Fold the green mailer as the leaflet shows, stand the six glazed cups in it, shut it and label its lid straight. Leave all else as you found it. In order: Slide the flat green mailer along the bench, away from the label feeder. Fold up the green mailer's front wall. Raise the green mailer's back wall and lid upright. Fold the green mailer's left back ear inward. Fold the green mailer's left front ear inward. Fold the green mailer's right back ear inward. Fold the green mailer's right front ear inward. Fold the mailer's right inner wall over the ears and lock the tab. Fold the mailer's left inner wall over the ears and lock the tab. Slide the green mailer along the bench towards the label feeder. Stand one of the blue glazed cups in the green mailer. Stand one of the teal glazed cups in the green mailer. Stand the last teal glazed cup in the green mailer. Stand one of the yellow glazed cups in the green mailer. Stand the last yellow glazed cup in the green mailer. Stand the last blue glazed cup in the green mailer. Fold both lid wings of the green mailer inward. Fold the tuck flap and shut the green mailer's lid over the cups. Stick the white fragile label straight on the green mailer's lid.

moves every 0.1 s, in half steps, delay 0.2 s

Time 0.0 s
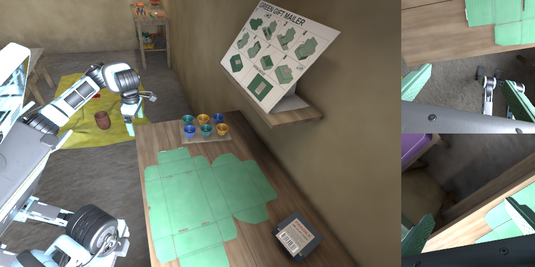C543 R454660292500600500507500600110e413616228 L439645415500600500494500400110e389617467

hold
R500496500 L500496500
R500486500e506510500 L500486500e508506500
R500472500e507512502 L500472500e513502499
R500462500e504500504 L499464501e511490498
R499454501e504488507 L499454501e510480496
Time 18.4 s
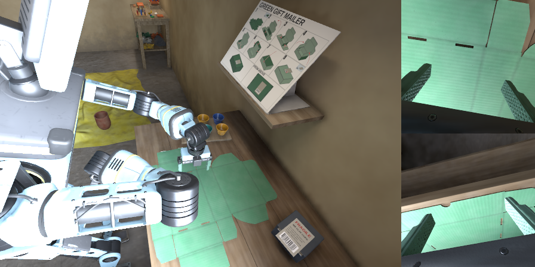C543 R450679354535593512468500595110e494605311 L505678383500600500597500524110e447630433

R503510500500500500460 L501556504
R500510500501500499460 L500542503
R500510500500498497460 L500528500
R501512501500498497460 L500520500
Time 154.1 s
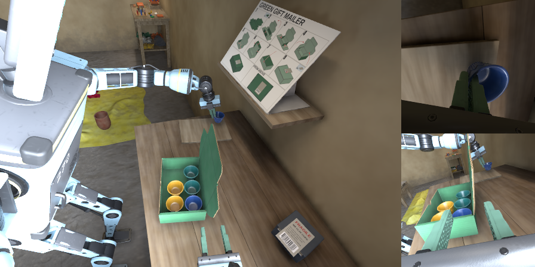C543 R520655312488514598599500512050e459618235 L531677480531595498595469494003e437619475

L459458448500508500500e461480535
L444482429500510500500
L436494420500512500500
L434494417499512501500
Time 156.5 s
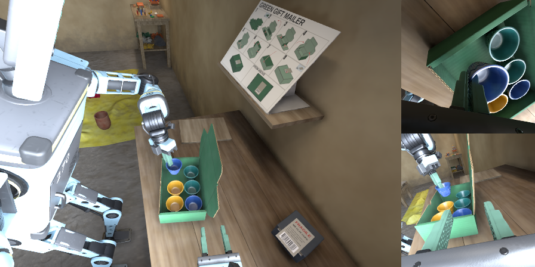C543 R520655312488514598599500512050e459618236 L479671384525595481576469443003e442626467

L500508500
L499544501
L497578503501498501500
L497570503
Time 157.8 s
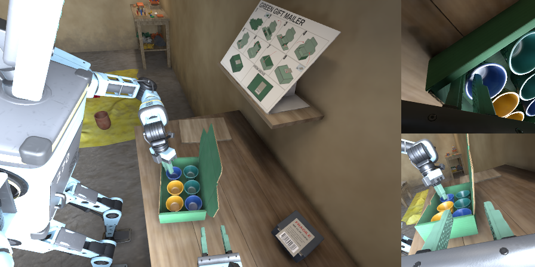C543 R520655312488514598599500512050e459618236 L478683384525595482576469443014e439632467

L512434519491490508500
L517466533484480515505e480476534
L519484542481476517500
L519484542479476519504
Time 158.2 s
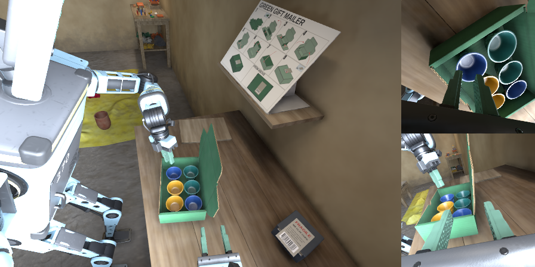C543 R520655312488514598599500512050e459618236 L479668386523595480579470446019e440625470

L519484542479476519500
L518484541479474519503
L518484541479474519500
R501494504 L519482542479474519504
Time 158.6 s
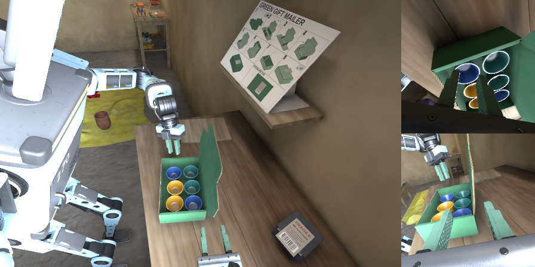C543 R520655312488514598599500512050e459618236 L483664394516594470589473464027e434622477

R504464526496500501500 L520482541481476517500
R509428549492500500500 L520482541481476517504
R512410559490502498500 L520482541479476519500
R511412560490502498500 L523484541479476519500
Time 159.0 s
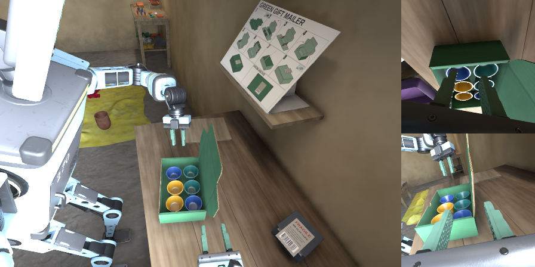C543 R520652314488515598599500512050e459616235 L487660404509590457598484488034e428621482

R509418561490500498500e522448515 L536484537478480514500
R509426567490500498491 L552486534475484511505
R503456578 L574490528473492506500
R497490589496502501480 L591492523470496500500
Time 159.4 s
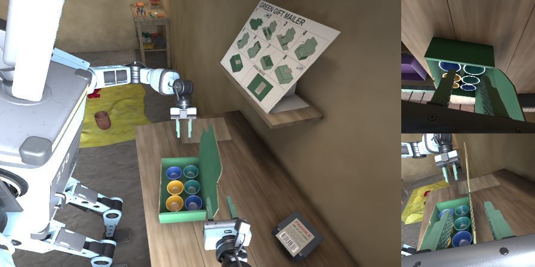C543 R523633327489522597599500511050e463606237 L493656413507583444600496507038e424620484

R492514599 L598492520470498497500
R488522594500500500482e529508547 L594492512472500496500
R469518558 L569498484475500496500
R454506514 L538506458480500496500
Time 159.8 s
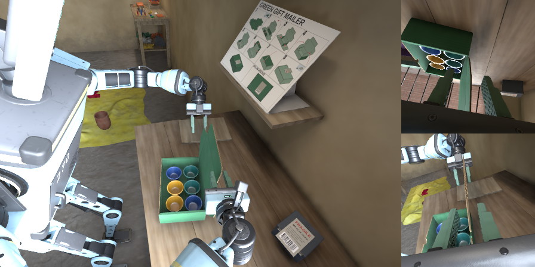C543 R523628343490526596599500511030e469603245 L508654418507571430599501511043e432624477

R465500494 L516504464490500498500
hold
L501500499500498500500
R501500501500500500488
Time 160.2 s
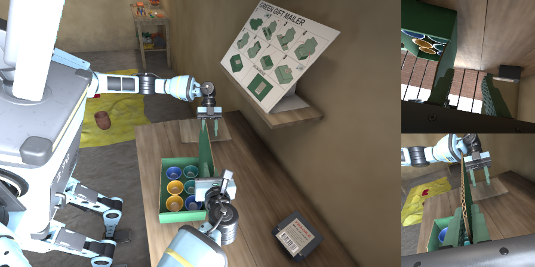C543 R515631353490526596599500511012e469604245 L521654413508558419599500510043e440627469

hold
hold
hold
hold
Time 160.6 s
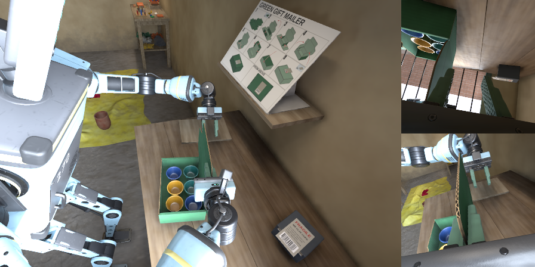C543 R515631353490526596599500511002e469604245 L521654413509558419599500511043e440627469

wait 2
L471502486
L444502470
L437502457
L449498446499500499503
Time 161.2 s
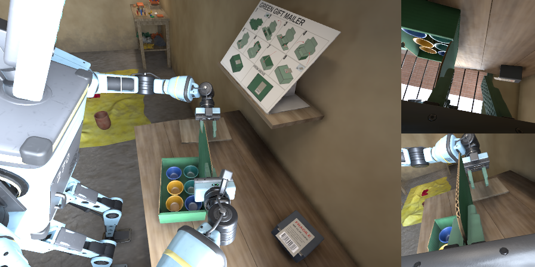C543 R516631353490526596599500511002e469604245 L517655411509558419599500511043e438628470

L464500433
L477502427499500501493e505504493
L491502430
L505500439500500500472
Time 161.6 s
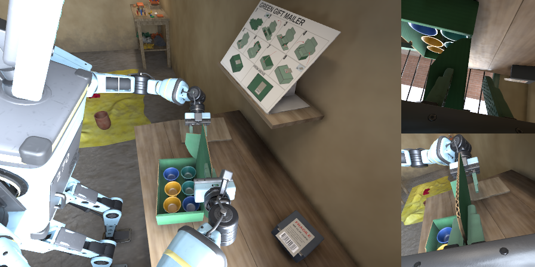C543 R515631353488526596599500512002e469604245 L507654399509558419599500511046e431630475

L516500448
L523500460
L517500474499500501493
L509498489500500500487
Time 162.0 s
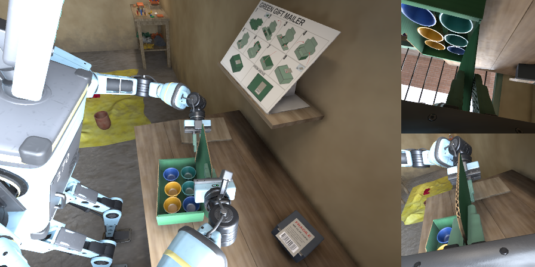C543 R515631353488526596599500512002e469604245 L509655388509558419599500511013e436631471

R500500506 L503498495499500499500
hold
hold
hold
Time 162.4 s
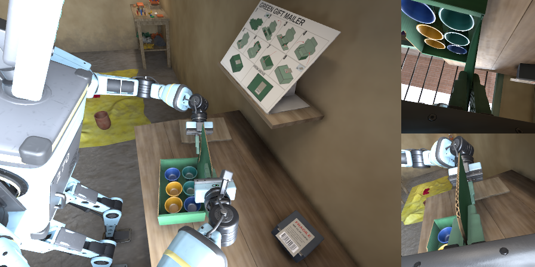C543 R515631353488526596599500512002e469603245 L510655387508558419599501510007e438631468

R500500506500502500524
hold
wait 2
R504494478500502500504
R510484440
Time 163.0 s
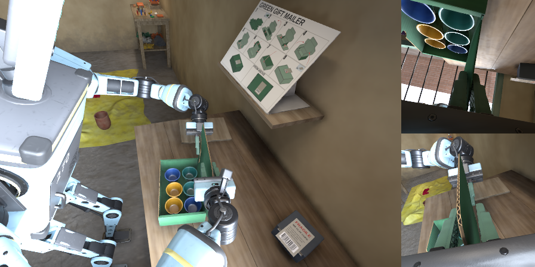C543 R515630353489526596599500511026e470603246 L510655386508558419599500510007e438631468

R516478413500500500504
R518478406e474486462
R530492417493498498506e483482478
R552518432482498498500e507484507
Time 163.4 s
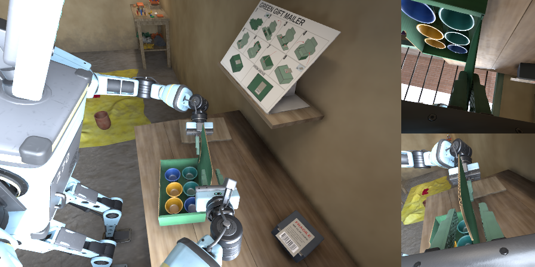C543 R517628343490526596599500511034e466602240 L510655386508558419599500510007e438631468

R559544449475500496503e520488525
R547568463470500497500
R533582473470500497500
R518600481470500497500
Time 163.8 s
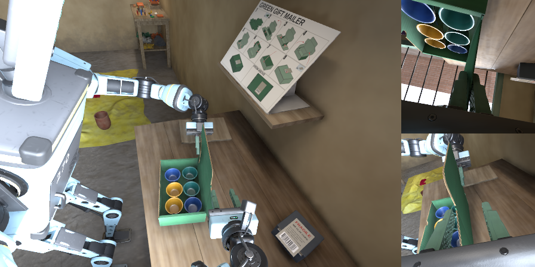C543 R526631327490537592599500511043e466599240 L510655386508558419599500510007e438631468

R495590494476500497500
R466564507485500498500
R445536520e483494475
R436514533499502499503
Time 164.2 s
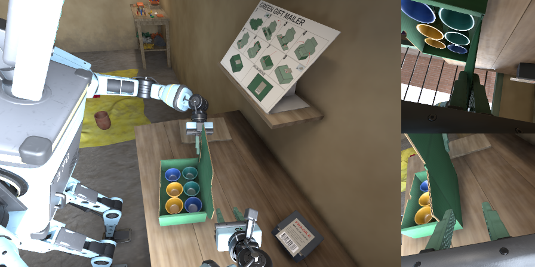C543 R530650323490555583599501512043e469601244 L510655386508558419599500511007e438631468

R438504550500500500503
R448502565
R465500569500500500494
R478500565
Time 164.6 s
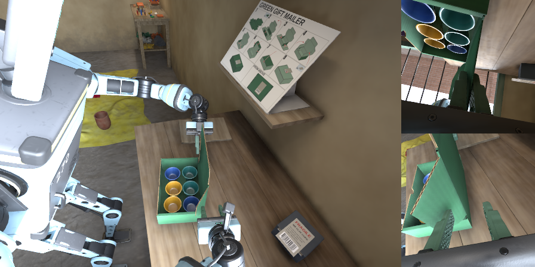C543 R518654329491557581599500511046e465600239 L510655387507558419600500509007e438631468

R492498560500500500473
R509498551
R512498537
hold
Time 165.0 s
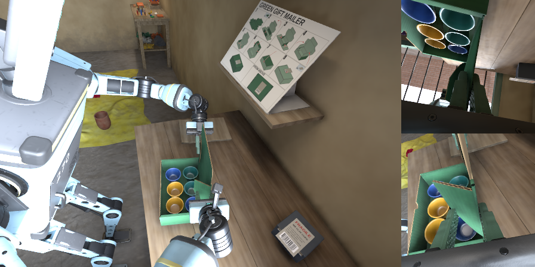C543 R513655342491558581599500511026e469600244 L510655387509558419599500511007e438631468

R503498506
hold
R501500501500500500493
R501500501500500500493
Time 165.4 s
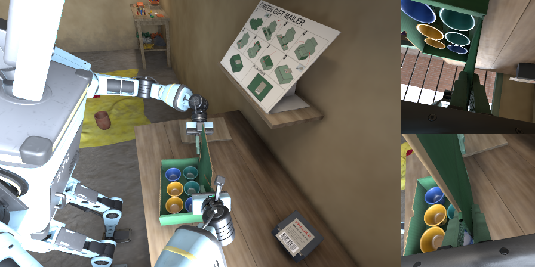C543 R515654347490558581599500512013e471600248 L510655386509558419599500511007e438631468

R500500500500502500494
R503500500501504499495e499494499
R503500500501502499495
R503500500501504499495
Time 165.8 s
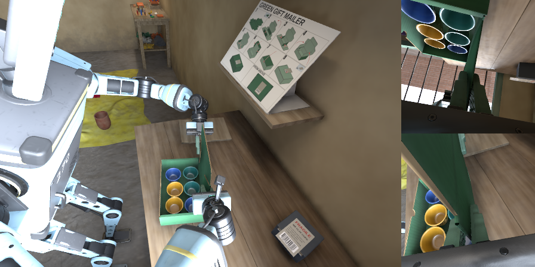C543 R515654347489558581599501513009e471600248 L510655386509558419599500510007e438631468

hold
hold
hold
hold
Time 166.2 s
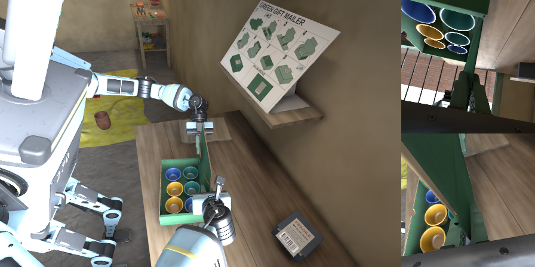C543 R515654347489558581599500513008e471599248 L510655386509558419599500510006e438631468

L499500499499498501510
hold
R501498501500502500500 L500500500
L500500500500500500497
hold
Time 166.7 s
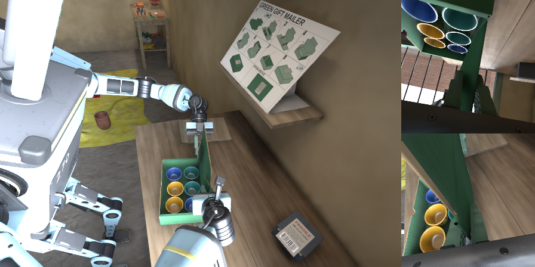C543 R515655347490557581599500512008e471599248 L510655386509557419599500511017e438631468

hold
L494500500500500500523
L484500501
L479500513500500500528
L484498536
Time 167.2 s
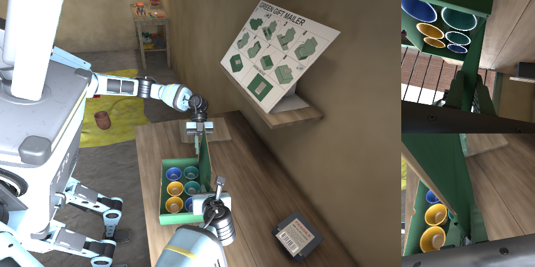C543 R515654347490557581599500512008e471599248 L510654386509557419599500511017e438631468

L490490552
R499500501 L494480556
L496472555
L496468555
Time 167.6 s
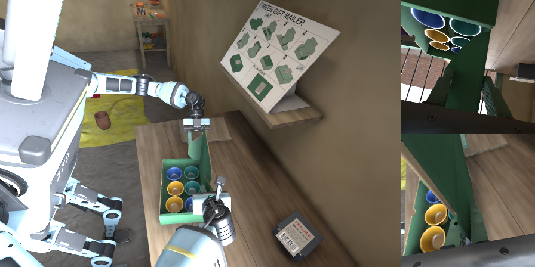C543 R515654347490558581599500512008e471599248 L507654393509557419599500511045e433630473

L509454546508500500500
L535434527522500504500
L552420510534500505500
R501500499 L558416502537500505500
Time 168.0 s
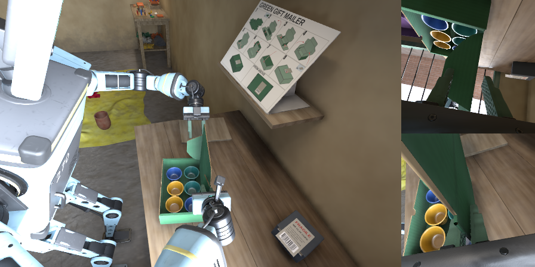C543 R515654347490557581599500512008e471599248 L507646404509559420599500511045e431625477

L549428486535500503500
L535442458535500503500
L524456430535500503500
L518468412530500503500
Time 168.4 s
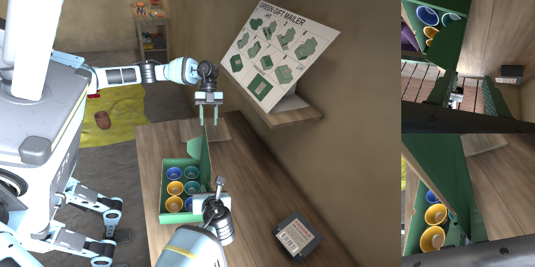C543 R515655347490557581599501512008e471599248 L517631405507575434599500511045e446610469

L514480402523500501500
L508492398513500502500
L503498398506500500500
L497502404
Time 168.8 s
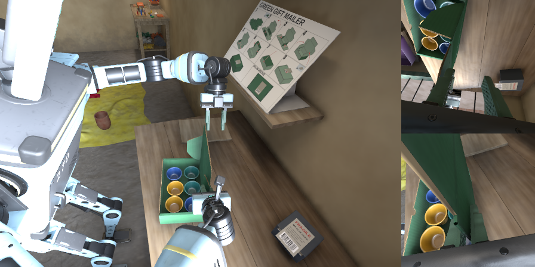C543 R515655347490557581599500512008e471599248 L522622387505589455599500511045e459598452

L480504424
L457510455500500500500
L445522477
L445542487
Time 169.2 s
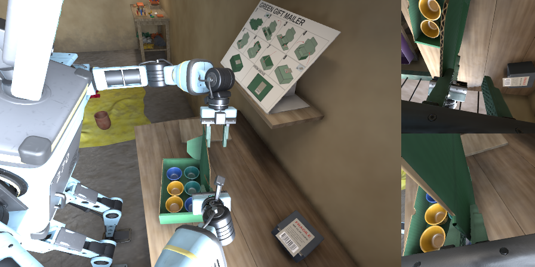C543 R515655347490558581599500512008e471599248 L521622367505591458599500512045e464596439

L458558489499500501495
L472572490
R505498503503504503510 L486560494
R505498503503504503508 L492536497
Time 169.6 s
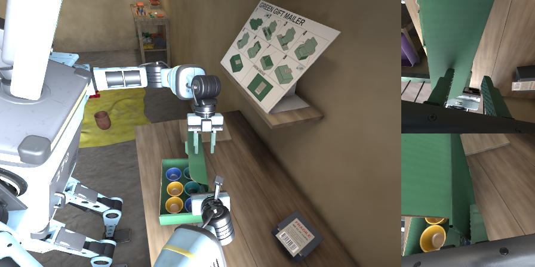C543 R514655347490558581599499514008e471599248 L512627365505591459599499511043e462601444

R501500501 L497516500
hold
R496500498500502500520
R489500497
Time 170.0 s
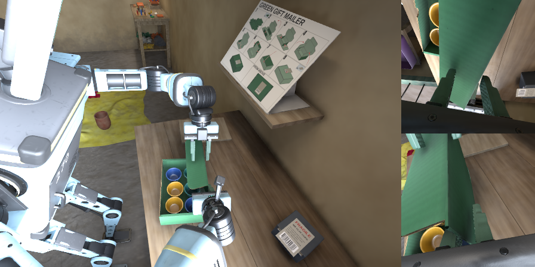C543 R515654347490557581599500512016e471599248 L509635364505591458599500511039e461606445

R487500482500502500526
R494498463
R504490448
R509480444
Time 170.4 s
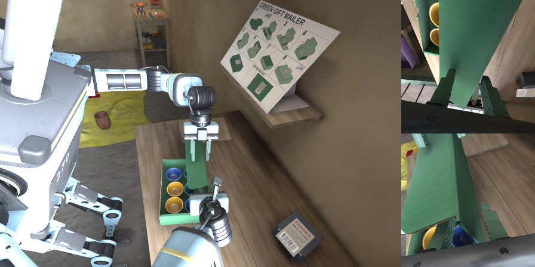C543 R513654346491557581599500511040e470599246 L509635364505591458599500511039e461606445

R509472444
R507468445
R506478446503500500485e477492472
R500500446508500500500e477508472
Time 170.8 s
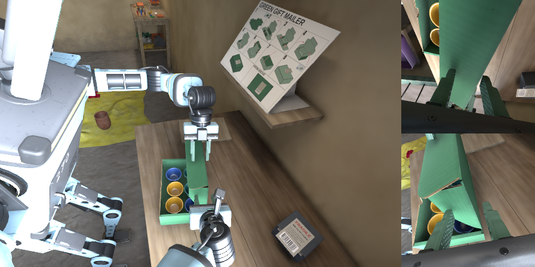C543 R514651335492557582599500510045e465598238 L509635364505591458599500511039e461606445

R497514457510500502500 Le500500503
R498510480
R500500497
hold
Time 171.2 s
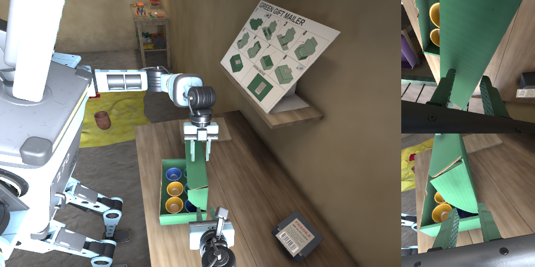C543 R514649323491553584599500510030e460599232 L509636364504591458599500511039e461606446

hold
hold
hold
R527534500503500500484 L478516493512500492500
R554568500504498499470 L454526485524500484500
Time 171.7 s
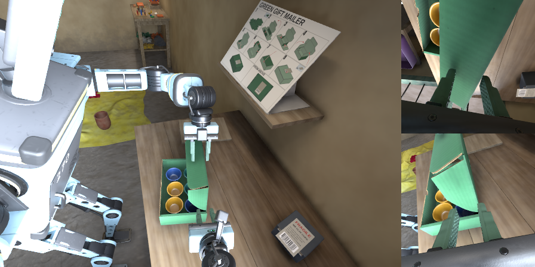C543 R514649322491553584599500510030e459599232 L509635363505591458599500511039e461605446

R558582507506496500500 L443534484529498482500
R547574520506496500500 L444538488529496482503
R525570542504494502500 L444544491529496482500
R506562564503490500500 L449546494525496483500
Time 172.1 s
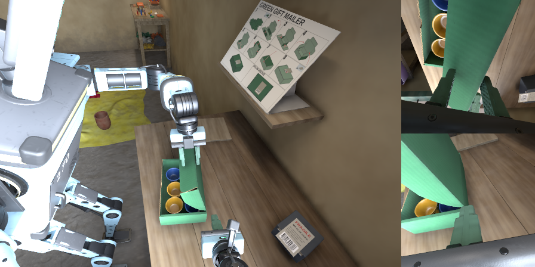C543 R523662323489550586599500512000e465607240 L500640361515595474599488512040e461603445

R496558579503486500500 L468532497515498489500
R489552580503484500500e527536578 L487518501507500496500
R482538567503486500500e519524561 L484528501512498495500
R477522550501488499500 L472548498519496488503
